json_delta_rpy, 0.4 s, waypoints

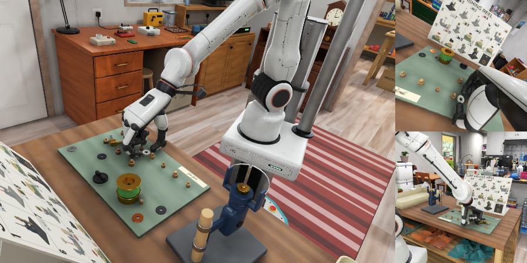R 464 -260 6, 6 10 -99, 91 -42 1, 14, tips 24 42 154, 24 92 156, 9 62 105, -14 57 94, -30 55 85. Base. Camera 1015 96 520, -79 -30 -53, -43 89 15

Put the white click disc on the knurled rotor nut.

{"arm": {"position": {"x": 0.1, "y": -0.1, "z": -0.8}, "grip": 0.05, "thumb": {"thumb_x": -0.1, "thumb_y": 4.0, "thumb_z": 0.0}, "index": {"index_x": 0.0, "index_y": -4.9, "index_z": 0.0}, "middle": {"middle_x": 0.2, "middle_y": 0.1, "middle_z": 0.1}, "ring": {"ring_x": -0.1, "ring_y": 0.7, "ring_z": -0.2}, "little": {"little_x": -0.3, "little_y": 0.0, "little_z": 0.1}}, "base": {"forward": -0.1, "left": 0.0, "turn_left": 0.0}}
